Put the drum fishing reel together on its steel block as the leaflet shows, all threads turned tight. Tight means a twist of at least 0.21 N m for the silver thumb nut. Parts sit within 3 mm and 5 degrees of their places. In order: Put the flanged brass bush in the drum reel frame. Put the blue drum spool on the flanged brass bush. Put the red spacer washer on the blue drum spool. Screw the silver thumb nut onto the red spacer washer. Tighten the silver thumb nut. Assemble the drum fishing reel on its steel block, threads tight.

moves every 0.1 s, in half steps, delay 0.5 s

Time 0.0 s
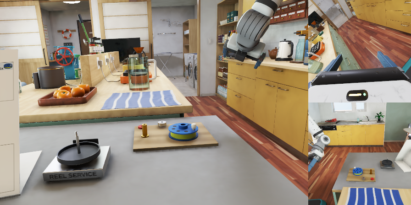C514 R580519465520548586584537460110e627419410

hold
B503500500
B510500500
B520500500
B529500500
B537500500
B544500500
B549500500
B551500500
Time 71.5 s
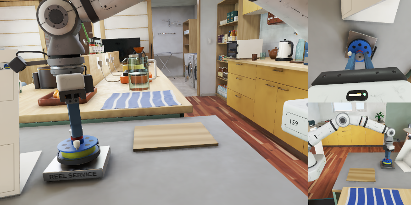C514 R454547362501600500460500591025e541461380

R496500499499478502500
R496500499499444502500
R498500499500410500500
R500498500500392500500
R500498500500388500500
R502500501500388500500
R502500501500388500500
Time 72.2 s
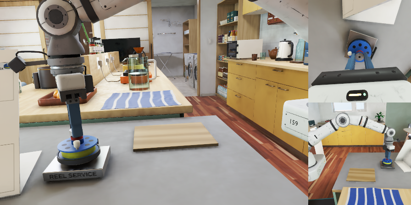C514 R453547362500600500451500587034e541461380

R500500500500388500500
R500498500500388500500
R500500500500388500500
R500498500500388500500
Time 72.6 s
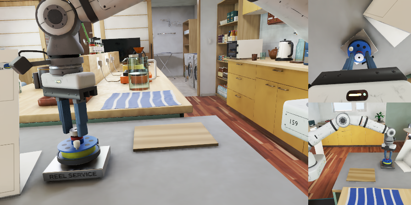C514 R453547362500600500405500532035e540461379

R500498500500388500500
R500500500500388500500
R502500501500388500500
R502500501500388500500
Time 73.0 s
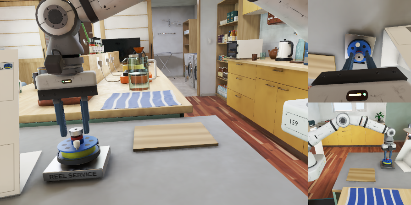C514 R453547362500600500410500456035e540461379

R500498500500388500500
R500500500500388500500
R500500500500388500500
R502500501500388500500
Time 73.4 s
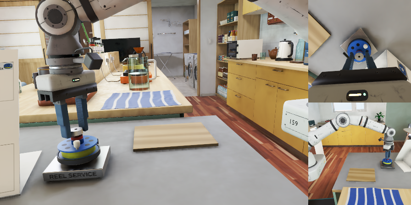C514 R453547362500600500466500406035e540461379

R500498500500388500500
R500498500500388500500
R500500500500388500500
R502500501500388500500
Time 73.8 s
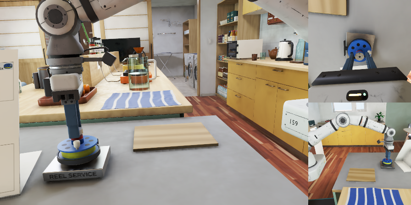C514 R453547362500600500542500409035e540461379

R500500500500388500500
R500498500500396500465
R500500500500438500500
R502500501500490500500
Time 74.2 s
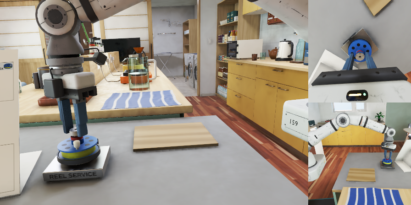C514 R453547362500600500589500455035e540461379

R498500501499550502500
R498500501499594502500
R498500501499616502500
R498500501500622500500
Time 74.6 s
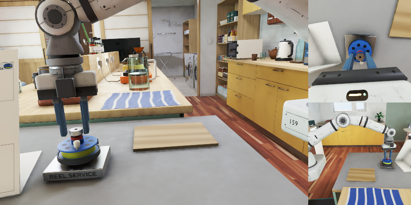C514 R453547362501600500593499535029e540461379

R498500501500622500500
R498500501502622501500
R498500501502622501500
R498500499500622500500
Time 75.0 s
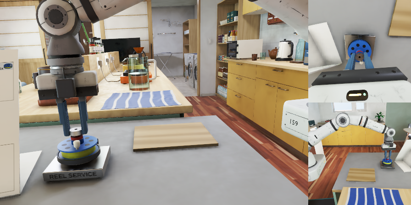C514 R454547362501600500600499498025e541461380

R498500499500620500500
R498500499500620500500
R498500499500622500500
R498500499500622500500
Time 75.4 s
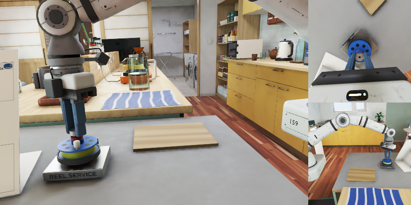C514 R454547362501600500566500425025e540461379

R498500499500622500500
R498500499500622500500
R498500499502622501500
R498500499502620501500
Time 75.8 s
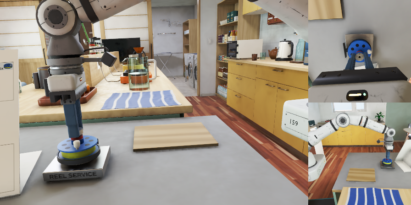C514 R454547362501600500491500400025e540461379

R498500499500620500500
R498500499499622502500
R498500499499622502500
R498500499500614500500
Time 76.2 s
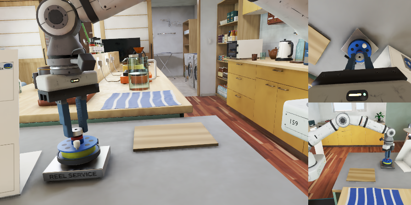C514 R454547362501600500420500440025e540461380

R498500499500574500500
R498500499500532500500
hold
hold
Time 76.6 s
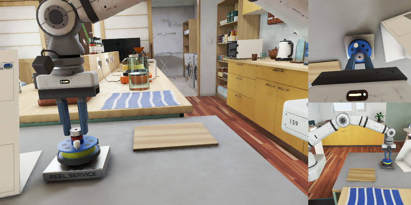C514 R454547362501600500402501517025e541461380

R500500500
hold
hold
hold
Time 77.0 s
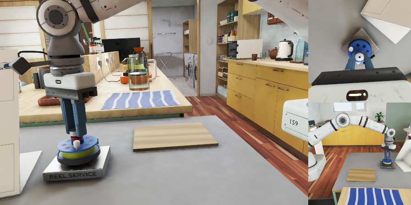C514 R454547362501600500418500557025e540461380

R498500499500492500510
R498500499500480500500
R498500499500446500500
R500500500500414500500
R500498500499394502500
R500500500500390500500
R500498500500390500500
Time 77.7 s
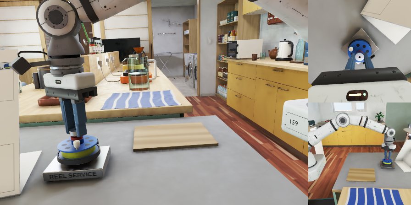C514 R453547362501600500415500552035e540461379

R500500500500390500500
R500498500500390500500
R502500501500390500500
R500500500500388500500
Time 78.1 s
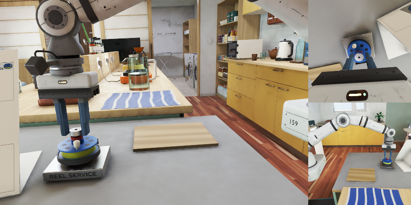C514 R453547362500600500401500489035e540461379

R500500500500388500500
R500498500500390500500
R502500501500398500465
R502500501500438500500
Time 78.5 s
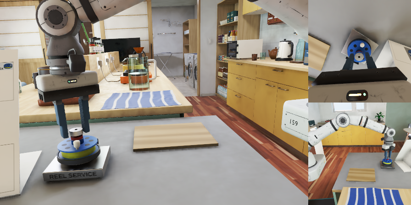C514 R453547362500600500435500424035e540461379

R500498500500490500500
R500498500500550500500
R500498500500588500500
R500498500500610500500
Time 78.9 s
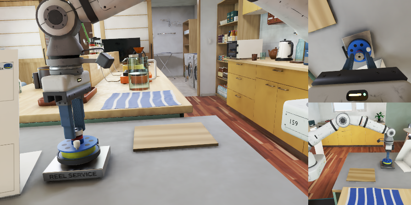C514 R453547362500600500504500400035e540461379

R500498500500612500500
R500498500500612500500
R500498500500606500500
R498498499500570500500
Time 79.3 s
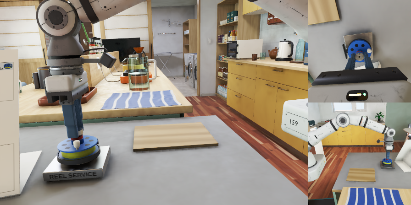C514 R453548362500600500484500401025e540461380

R499498498500530500500
hold
hold
R499498498500516500500
